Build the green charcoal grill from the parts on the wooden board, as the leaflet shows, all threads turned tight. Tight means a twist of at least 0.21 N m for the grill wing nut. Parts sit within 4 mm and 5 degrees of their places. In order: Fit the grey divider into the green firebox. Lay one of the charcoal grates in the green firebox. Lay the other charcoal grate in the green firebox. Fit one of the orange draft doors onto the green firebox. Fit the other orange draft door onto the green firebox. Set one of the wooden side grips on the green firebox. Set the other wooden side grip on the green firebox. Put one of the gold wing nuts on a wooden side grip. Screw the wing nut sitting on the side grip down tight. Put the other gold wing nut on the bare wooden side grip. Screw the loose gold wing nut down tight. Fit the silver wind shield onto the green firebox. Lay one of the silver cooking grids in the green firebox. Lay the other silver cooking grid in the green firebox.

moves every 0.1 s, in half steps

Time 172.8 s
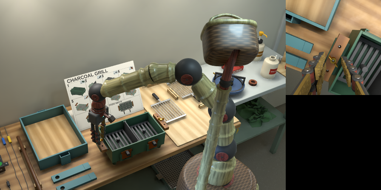C538 R465806554500600500554500584036e558692536

hold
R502496498500500500500
hold
hold
hold
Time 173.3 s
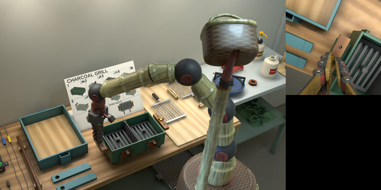C538 R465806554500600500553500585004e558692536

hold
hold
R504496500500506500500
R504496500500540500500
R504496500500580500500
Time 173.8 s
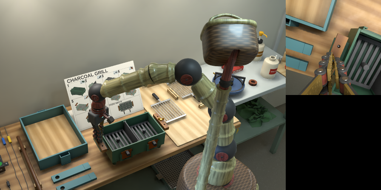C538 R465806554500600500567500574003e558692536

R504496500500602500500
R504496500500606500500
R504496498500606500500
R504496498500608502500
R504496498500608502500
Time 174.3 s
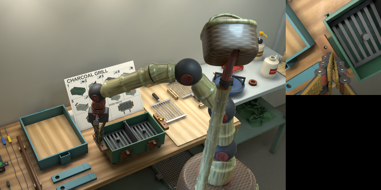C538 R465806554500600500600500492003e558692536

R502496498500608500500
R502496498500606500500
R502496500500600500500
R502496500500566502500
hold
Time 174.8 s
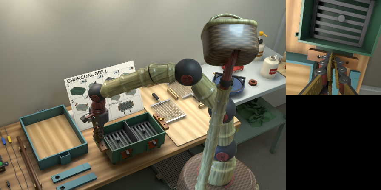C538 R465806554500600501568500427003e558692536

hold
hold
R502496500500532500500
R502496500500556500500
R502496500500548502500
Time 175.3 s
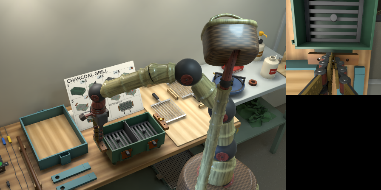C538 R465806554500600500550500413003e558692536

hold
hold
hold
R502496500500504500516
hold
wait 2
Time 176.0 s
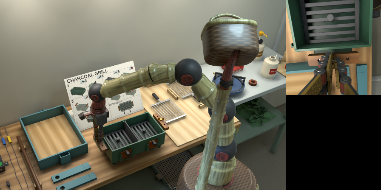C538 R465806554500600501546501411007e558692536

hold
hold
hold
hold
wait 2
R504480500
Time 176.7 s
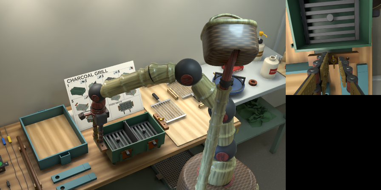C538 R465806554500600501545501411022e558692536

R508464506500500502500
R528460536502500508500
R550470569503498514503
R571482598510498529500
R578490611516500541504
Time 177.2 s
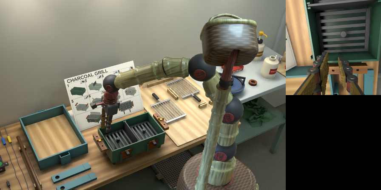C538 R475800569486599505545511412022e572686537

R584494613524500543500
R582494615526500538505e597480487
R580496615525500523500e566488494
R579498619521502511500e540494500
R579498619518502501500e522500507
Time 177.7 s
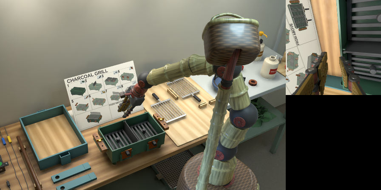C538 R495799597463590522540537416027e594682535

R579496621514502495503e509502517
R577494623513502491500e497502524
R573496624513502491500e488504529
R569496626513502491500e484506535
R569498626513502491503e482508543
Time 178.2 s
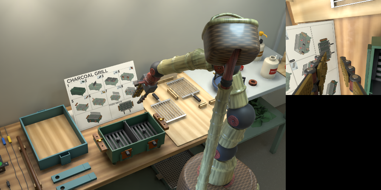C538 R512799628469590530542542419031e595682540

R565496628513502491500e479510549
R563496630513502491500e479512557
R559498631511502491500e476516565
R555496633509502490503e476520573
R551498633505502490500e475524583
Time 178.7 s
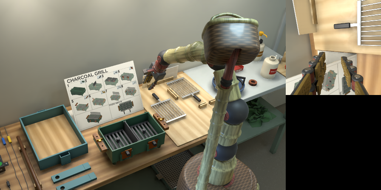C538 R526799660476590537544544422036e591685554

R549498633501502488500e473530593
R547498635491502485500
R545498631483500481500
R539500618477500481500
R534500600473500482503
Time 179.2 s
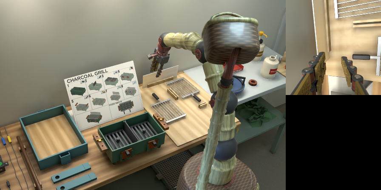C538 R537799692488596524549527417036e585696581

R529498590473500484500
R527502584475498487500
R528506580477498489500e475622623
R524508569480498491500e480624609
R519510555486500493500e483612591
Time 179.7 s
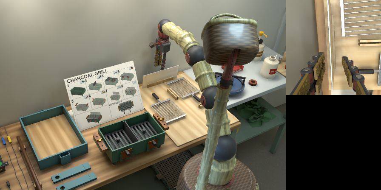C538 R544801713498600502552503414039e580720610

R510504535494500496500e487576561
R507504514498500498500e492548536
Re493528520
R500498498
hold
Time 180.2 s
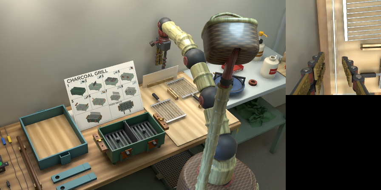C538 R545802716500600500551500414039e579728616

hold
hold
hold
hold
R498496492
R496496492
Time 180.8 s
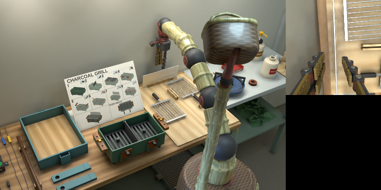C538 R545802716500600500551500414039e579728616

hold
hold
hold
R504512494500500500476
R506530494
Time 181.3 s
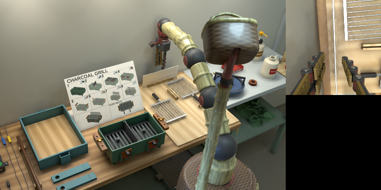C538 R545804716500600500551500414039e579728616

R508550494
R506556494
R504550496
R502534496
R500516496
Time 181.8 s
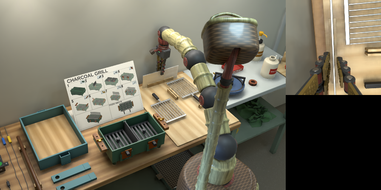C538 R546816716500600500551500414015e579730617

hold
hold
R500496496500500500485
R500496496
hold
hold
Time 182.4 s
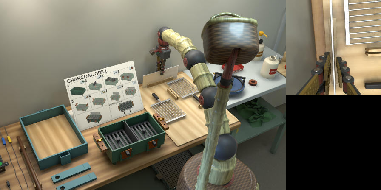C538 R546816716500600500551500414009e579730617

hold
hold
hold
hold
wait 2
R500478496
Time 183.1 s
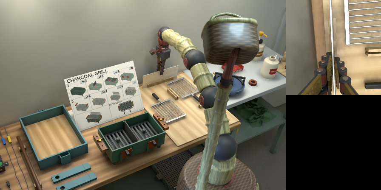C538 R546816716500600500551500414004e579730617

R500458496
R500424494
R503404484
R505404452
R509422418
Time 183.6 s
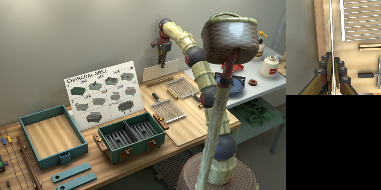C538 R546800712500600500551500414004e580722612

R510436390
R513440377
R505448370
R493454367498502500500
R477462369
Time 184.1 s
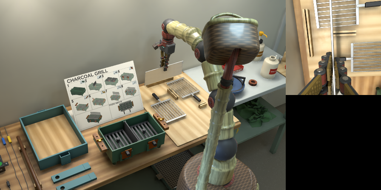C538 R548788682499600501551501414004e586698585

R463468370
R451476371
R441484373
R433488376
R425492380
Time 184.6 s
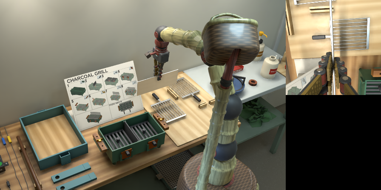C538 R536783651500600501551501414004e587687562

R420496385496502502500
R416500387
R414502389498502502500
R412504389
R412504389
